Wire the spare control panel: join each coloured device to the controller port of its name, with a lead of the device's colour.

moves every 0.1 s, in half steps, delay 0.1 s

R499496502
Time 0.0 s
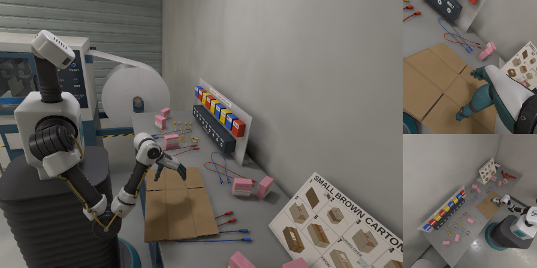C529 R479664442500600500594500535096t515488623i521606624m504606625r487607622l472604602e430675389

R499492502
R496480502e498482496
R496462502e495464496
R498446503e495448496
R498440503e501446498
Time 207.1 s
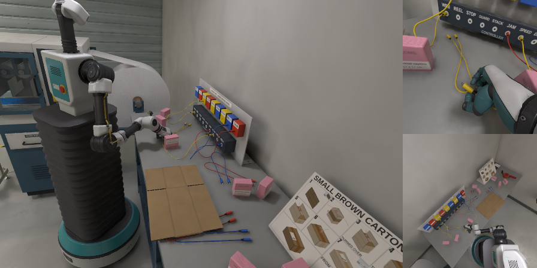C529 R452695580485591538594500535013t517527607i517567607m507543574r490540566l479539559e392653485

R499504502
hold
hold
Rt500505499i500496501
hold
hold
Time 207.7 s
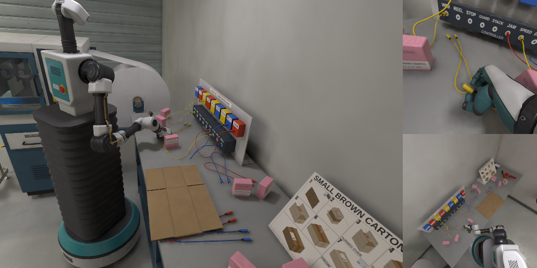C529 R453695580486591539594500535009t517529606i518565607m507543574r490540566l479539559e392653486

Rt501502500i501496501
Ri500496501
Rt500498501i500496501
Rt500496500i500496501
Ri501496501
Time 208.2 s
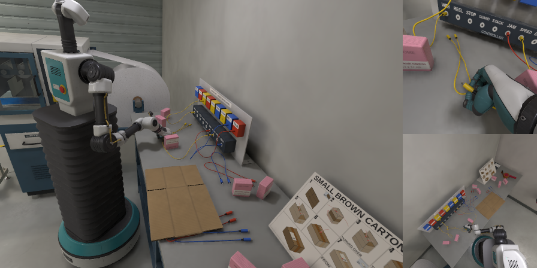C529 R453695580486591539594500535005t517531606i518559607m507543574r490540566l479539559e392653486

Ri500496501
Ri500496500
Ri500496500
Rt501506498i501496498
Rt502518492i503487491m500500498r500500497l500501498
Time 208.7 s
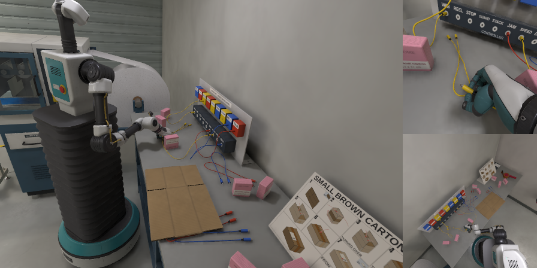C529 R453695580485591538594500535005t518528606i519554607m507543574r490540566l479539559e392653486

Rt503527485i505479483m500500497l501500497
Rt503528482i506475480m500500497r500500497l501500497
Rm500500497r500500497l501501497
Rt504526483m500500497r500500497l501501497
Rt504526482i506474479m500500497r500500497
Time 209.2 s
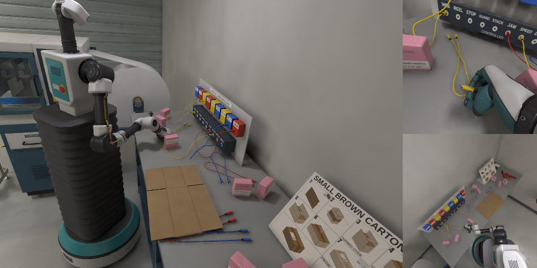C529 R452695580485591538594500535000t517535605i519555607m507543570r490540562l479540555e392653486

Ri507473479m500500497r500501497l500500498
Ri506473478m500500497l501498500
hold
Rr500500499
hold
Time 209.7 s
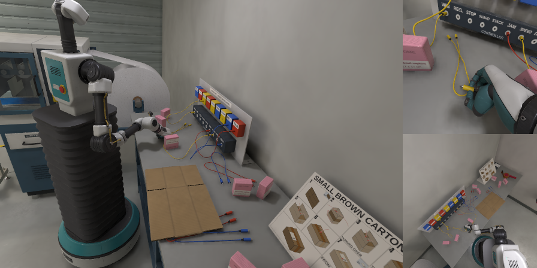C529 R452695580485591538594500535000t516535605i519555607m507543566r490541559l480538554e392653486

hold
hold
hold
hold
hold
hold
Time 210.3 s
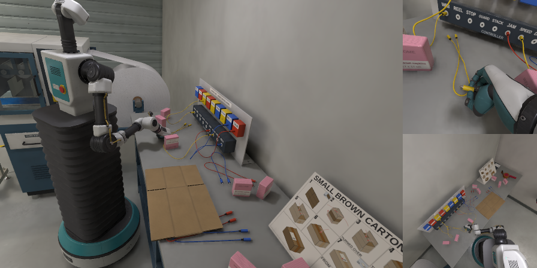C529 R452695580485591538594500535000t515536605i519555607m507543566r490541558l480538554e392653485

R503476502492506491500
R508450499486514482500
R515422484483524474500
R521410460481530472500
R524404443482532471500
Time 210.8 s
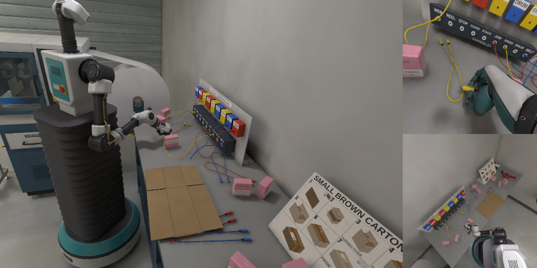C529 R456684577502595530596490524000t515536605i519556608m507543566r490541558l480538554e387655490

R526408434483532469500
R526408431485534468500
R526408434485534468500
R528408438486536466500
R530408442486538463500
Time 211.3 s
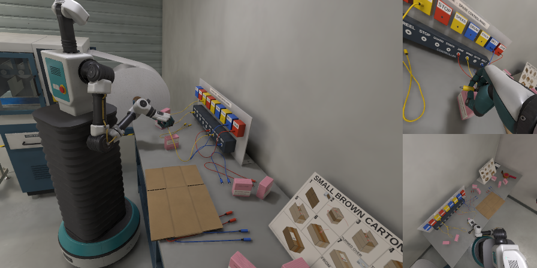C529 R464661559534593513594466499000t515536605i519556608m507543566r490541558l480538554e386655490

R532404446484540462500
R531402451484540462500
R527398455488538463500
R525394461491536463500
R523390470494532462500
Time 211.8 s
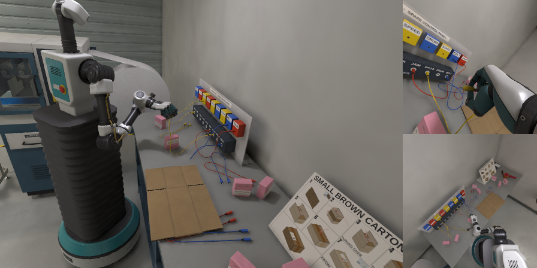C529 R472636545562578487574437475000t515536605i519556608m507543566r490541558l480538554e395656494

R523390477498528463500
R526386490502524466500
R529386502506522469500
R532390517513516474500
R537396531520510480500
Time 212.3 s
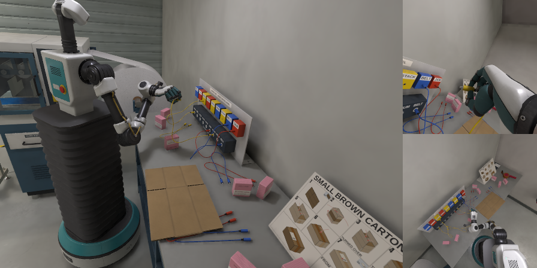C529 R480607540577558472545420460000t515536605i519556608m507543566r490541558l480538554e417652503

R542406553530504488500
R546422571538502494500
R544454590544498502500
R539484602547494509500
R539518599546492513500
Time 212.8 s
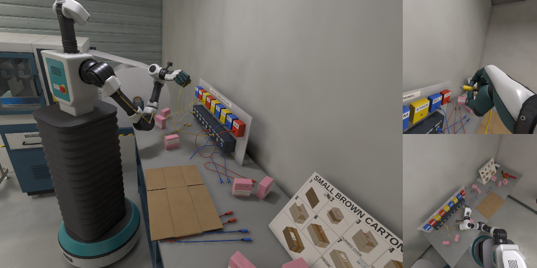C529 R492590557579560488540435436000t515536605i519556608m507543566r490541558l480538554e429645535

R541542588546494516500
R542564576545494517500
R543576569545494520500
R540584562544496522500
R540588556544498525500
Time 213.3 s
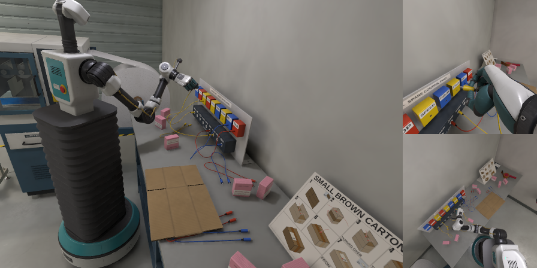C529 R502605580569571518551471419000t515536605i519556608m507543566r490541558l480538554e427640551

R538590552545498527500
R536590548545500533500
R531588542544502537500
R527582537543504539500
R524570531541504542500
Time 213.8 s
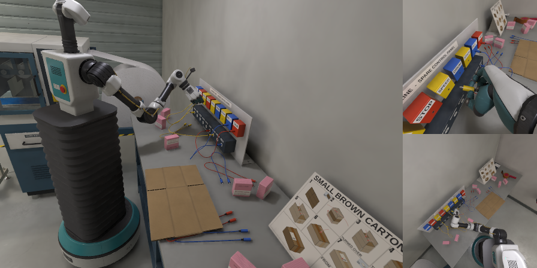C529 R512629594548574546551519416000t514536605i519556608m507543566r490541558l480538554e431639548

R522562527540506546500
R521546522536508548500
R522536517530510549500
R520522513523510546500
R518514509519508540500
